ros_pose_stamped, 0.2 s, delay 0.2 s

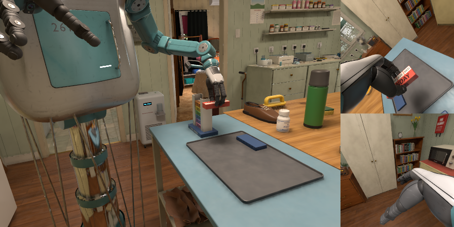R 412 -147 431, 64 29 -71, 42 -91 0, 96, tips 15 -12 123, 21 106 124, 4 106 125. L 222 447 187, 2 -1 -100, -89 46 -3, 31, tips 15 -24 124, 21 -70 125, 4 -71 125. Base. Camera 720 -245 416, -71 64 -30, 68 73 -7
right_pose: {position: {x: 0.4117, y: -0.1469, z: 0.4307}, orientation: {x: -0.904, y: -0.198, z: -0.369, w: 0.081}}
right_gripper: {position: 0.0960}
right_thumb: {thumb_x: 0.0150, thumb_y: -0.0120, thumb_z: 0.1231}
right_index: {index_x: 0.0212, index_y: 0.1056, index_z: 0.1243}
right_middle: {middle_x: 0.0040, middle_y: 0.1063, middle_z: 0.1253}
left_pose: {position: {x: 0.2223, y: 0.4472, z: 0.1872}, orientation: {x: -0.518, y: 0.855, z: -0.011, w: 0.006}}
left_gripper: {position: 0.0311}
left_thumb: {thumb_x: 0.0153, thumb_y: -0.0245, thumb_z: 0.1241}
left_index: {index_x: 0.0208, index_y: -0.0703, index_z: 0.1252}
left_middle: {middle_x: 0.0038, middle_y: -0.0708, middle_z: 0.1254}
base: {forward: 0.0000, left: 0.0000, turn_left: 0.000}

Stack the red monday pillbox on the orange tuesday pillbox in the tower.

right_pose: {position: {x: 0.4120, y: -0.1469, z: 0.4307}, orientation: {x: -0.905, y: -0.198, z: -0.369, w: 0.081}}
left_pose: {position: {x: 0.1760, y: 0.4760, z: 0.2085}, orientation: {x: -0.742, y: 0.670, z: -0.010, w: 0.011}}
left_gripper: {position: 0.0165}
left_thumb: {thumb_x: 0.0163, thumb_y: -0.0386, thumb_z: 0.1208}
left_index: {index_x: 0.0204, index_y: -0.0600, index_z: 0.1230}
left_middle: {middle_x: 0.0040, middle_y: -0.0657, middle_z: 0.1241}
